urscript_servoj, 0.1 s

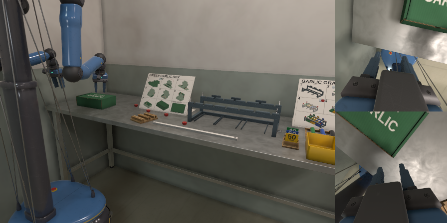R joints -16 -15 122 10 -94 -30, 362 -96 148, 17 23 -96, 74 -67 -3, 42. L joints -10 -33 138 -2 -93 9, 273 190 168, 20 0 -98, -1 -100 0, 54. Torso joints 821. Base. Camera -817 -1174 435, 87 41 -27, 43 -90 1
servoj([-0.2756, -0.2685, 2.1334, 0.1745, -1.6364, -0.5215]) # right
rq_move(142) # right
servoj([-0.1727, -0.5779, 2.4072, -0.0354, -1.6270, 0.1610]) # left
rq_move(108) # left
set_torso([0.821])
set_base([0.000, 0.000, 0.0000])

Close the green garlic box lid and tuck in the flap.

servoj([-0.2598, -0.3848, 2.2447, 0.0894, -1.6210, -0.2668]) # right
rq_move(133) # right
servoj([-0.1748, -0.5789, 2.4077, -0.0365, -1.6262, 0.1629]) # left
set_base([0.000, 0.000, -0.0002])
